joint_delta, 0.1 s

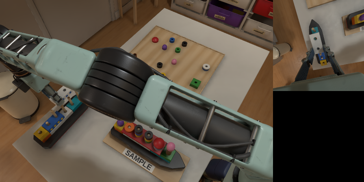R joints -22 65 -25 45 17 73 93, 691 124 169, 0 -10 -99, -100 -5 1, 37. Torso joints 386. Base. Camera 218 230 767, 35 -42 -83, -79 -61 -2

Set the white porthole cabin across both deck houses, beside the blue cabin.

R500503502502502493500487
